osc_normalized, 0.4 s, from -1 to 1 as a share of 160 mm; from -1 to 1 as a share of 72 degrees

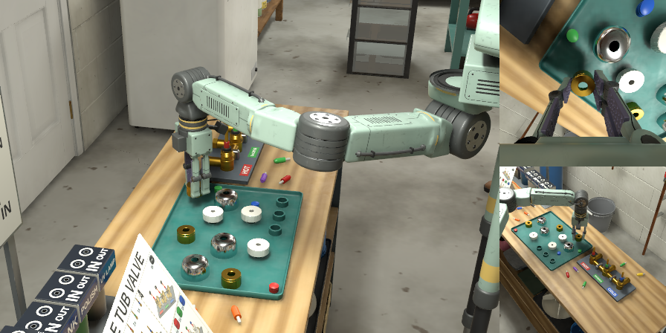R 777 117 56, 0 0 -100, -78 63 0, 37. Camera 205 1430 869, 28 -84 -47, -95 -32 1

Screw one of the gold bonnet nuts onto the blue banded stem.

[0.001, -0.013, 0.534, 0.000, -0.003, 0.090, 0.99]
